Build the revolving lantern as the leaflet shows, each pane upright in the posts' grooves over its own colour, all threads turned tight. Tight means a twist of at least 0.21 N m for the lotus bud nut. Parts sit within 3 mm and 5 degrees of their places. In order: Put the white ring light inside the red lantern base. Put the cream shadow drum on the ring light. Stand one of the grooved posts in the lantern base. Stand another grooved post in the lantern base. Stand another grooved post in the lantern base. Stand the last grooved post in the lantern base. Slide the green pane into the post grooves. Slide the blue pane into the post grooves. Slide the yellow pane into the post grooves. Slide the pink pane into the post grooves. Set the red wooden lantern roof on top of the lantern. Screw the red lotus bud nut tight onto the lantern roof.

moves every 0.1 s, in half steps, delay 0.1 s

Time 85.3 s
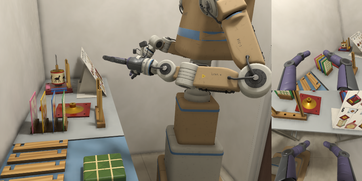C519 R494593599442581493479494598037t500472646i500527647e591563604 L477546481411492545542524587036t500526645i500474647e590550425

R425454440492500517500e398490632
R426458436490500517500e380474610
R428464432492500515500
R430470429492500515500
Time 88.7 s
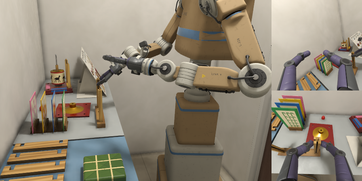C519 R452597567425565485480501598015t500484646i500517647e543555626 L477546481411492545542524587036t500526645i500474647e591550425

Rt500516492i500475488
Rt500526485i500462476
Rt500529483i500458472
R502490500i500458472
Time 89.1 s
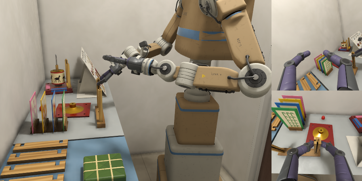C519 R452597567425565485480501598011t500487645i500515646e543555626 L477546481411492545542524587036t500526645i500474647e591550425

R502476500
R503458506e493492511
R503440512
R507438529500504500500
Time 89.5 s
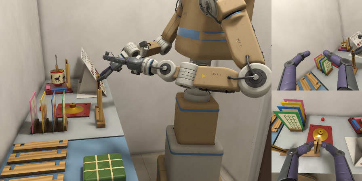C519 R452591568425564485480501598011t500487645i500515646e542555627 L477546481411492545542524587036t500526645i500474647e591549425

R514446557500506500500
R519460580500508500500
R521476592500510500500e545502543
R521488596500510500500e547498545
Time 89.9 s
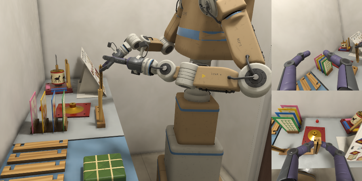C519 R455581581425565488485501599011t500487645i500515646e547555633 L477546481411492545542524587036t500526645i500474647e591549425

R521494596500510500500
R521496596500510500500
R521494592500508500500e542490537
R519490580500506500500e531486539
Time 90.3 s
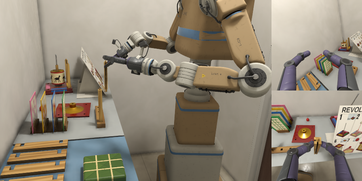C519 R459580601424565493492501600011t500487645i500515646e558554641 L477546481411492545542524587036t500526645i500474647e591549425

R515490565500504500500e522486532
R510492539e510490519
R506494517502502500500
R502496502
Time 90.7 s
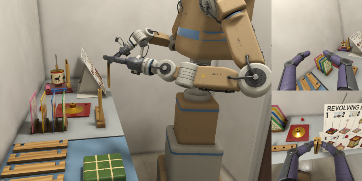C519 R462579613424564495494501600011t500487645i500515646e563551648 L477546481411492545542524587036t500526645i500474647e590550425

hold
hold
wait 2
R502498498
hold
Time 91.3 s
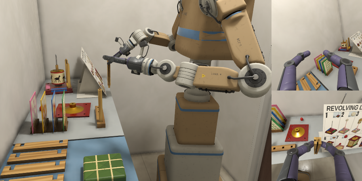C519 R462579613424565496495500600011t500487645i500515646e563551648 L477546481411492545542524587036t500526645i500474647e591550425

hold
hold
B501498503
B505493512
B510486525
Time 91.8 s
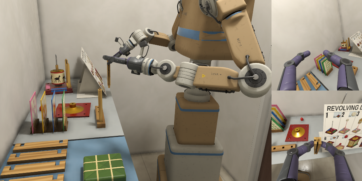C519 R461579613424565496494500600011t500487645i500515646e563552648 L477546481411492545542524587036t500526645i500474647e591550425

R498498504498500500500 B516478539
B521471551
B526466560
R500500502 B529462568
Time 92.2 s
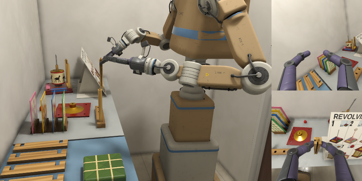C519 R448578608424564487484501599011t500487645i500515646e544551654 L478546479407492535533524591036t500526645i500474647e596550436

B532460573
B534457577
B532458575
B531460573
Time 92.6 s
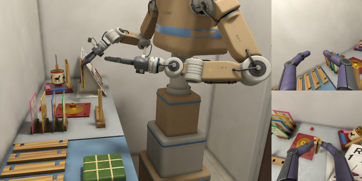C519 R421579596429564471463501593011t500487645i500515646e506552661 L478546476401492515513524596036t500526645i500474647e603550458

B530462570
B526466560
B521471549
B516478539
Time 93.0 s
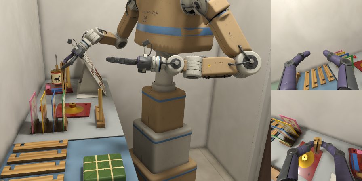C519 R399579579436565458445501584011t500487645i500515646e470552659 L479546472400492495493525597036t500526645i500474647e606550481

B511485527
B505493512
hold
hold
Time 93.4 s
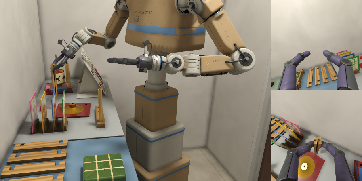C519 R391579570440564452438501579011t500487645i500515646e455552657 L480546471401492486485524596036t500526645i500474647e605549490

hold
hold
hold
hold
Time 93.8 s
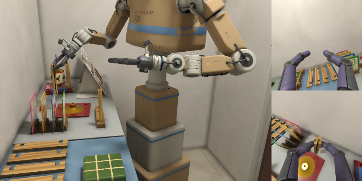C519 R392579570440564453439501579011t500487645i500515646e455551657 L480546471401492486485524596036t500526645i500474647e605550490

hold
R497492514
R487488529500502500500
R471484550500504500500
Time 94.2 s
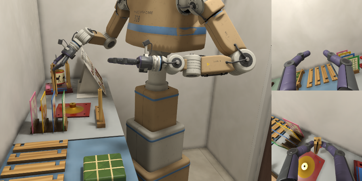C519 R392578571440564453438501579011t500487645i500515646e455551658 L480546471401492486485524596036t500526645i500474647e605550490

R458480566500506500500
R445480577500506500500
R436480584500508500500e481458544
R435484587500510500500e484458542
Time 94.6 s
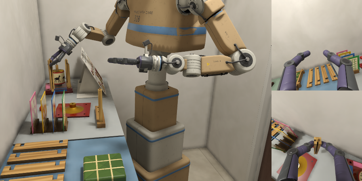C519 R383575584438564455441501581011t500487645i500515646e453546665 L480546471401492486485524596036t500526645i500474647e605550490

R436486588500510500500e490462535
R439490587500510500500e495468531
R442492591502512501500
R445494593502512501500
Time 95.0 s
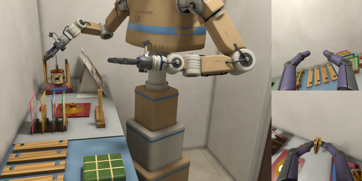C519 R368573603436564459447501585011t500487645i500515646e450537673 L480546471401492486485524596036t500526645i500474647e605549490

R449496595502512501500
R453498600500512500500
R459500601500512500500
R466502604502512501500e504476522
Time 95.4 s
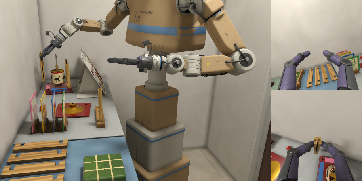C519 R356573623432565465454501589011t500487645i500515646e451532678 L480546471401492486485524596036t500526645i500474647e605550490

R472506606502512501500e506476522
R479510607502510501500e507480517
R483514602502510501500t500527485i500458471e504486514
R489518592502510501500e503490511
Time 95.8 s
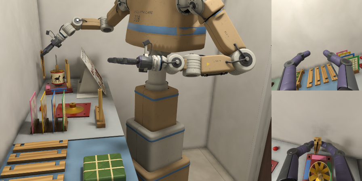C519 R350575646430565470461501592011t500487645i500515646e452528682 L480546471401492486485525596036t500526645i500474647e605549490

R495520577500508500500
R498520558500506500500
R500524541
R501526523502502501500
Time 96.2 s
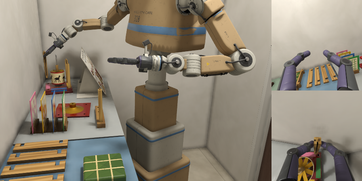C519 R347580664428565474466501594011t500487645i500514646e452526684 L480546471401492486485524596036t500526645i500474647e605550490

R502528513502504501500
R504524505
R504516502
R503512499
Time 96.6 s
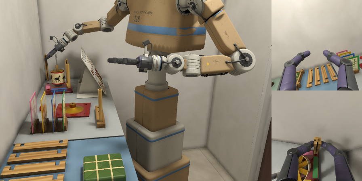C519 R347587667428565476468500595011t500487645i500514646e452528682 L480546471401492486485525596036t500526645i500474647e605550490

R503506499
hold
hold
R503496499
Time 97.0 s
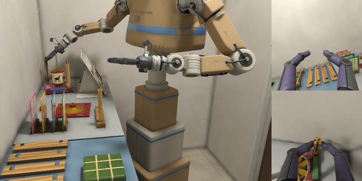C519 R347589667428565476468500595011t500487645i500514646e451529681 L480546471401492486485524596036t500526645i500474647e605550490

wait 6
R504502497499502502500
R502508496
R502512496500502500500
R504512497
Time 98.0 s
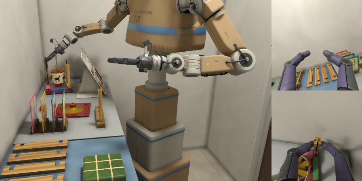C519 R347591667427564476469500595011t500487645i500514646e451530681 L480546471401492486485524596036t500526645i500474647e605550490

R504514497
R504514497502500501500
R504512497
R505510498
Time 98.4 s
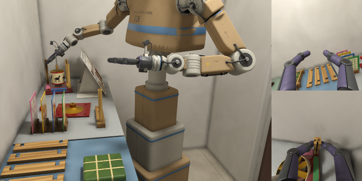C519 R347594666427565477469499595011t500487645i500514646e451532679 L480546471401492486485524596036t500526645i500474647e605550490

hold
R503498499
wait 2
Rt500521489i500466480
Rt500507497i500487495
Rt500499500i500501500
Rt500497500i500503500
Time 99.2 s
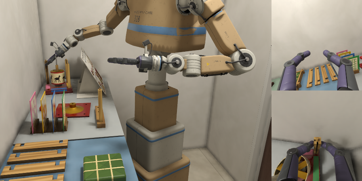C519 R347596666427565477469499595011t500486645i500515646e451532678 L480546471401492486485524596036t500526645i500474647e605550490

Rt500496500i500505500
Rt500488500i500511500
hold
Ri500506500
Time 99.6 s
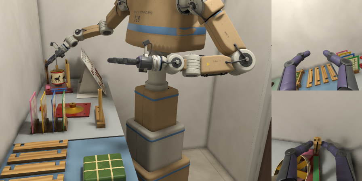C519 R347596666427565477469499595024t500480645i500521646e451532678 L480546471401492486485524596036t500526645i500474647e605550490

Rt500498500
Rt500499501
hold
hold
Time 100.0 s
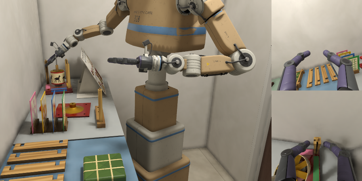C519 R347596666427565477469499595037t500473645i500527646e451532678 L480546471401492486485524596036t500526645i500474647e605550490

R504492500
R511476501
R519456503
R524432502500494500500
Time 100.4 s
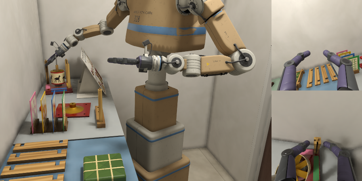C519 R348594667427565477469499595038t500472646i500527646e452532679 L480546471401492486485524596036t500526645i500474647e605550490

R523408494499486502500e518452542
R522396480499480502500
R524396463500474500500
R527406442500470500500
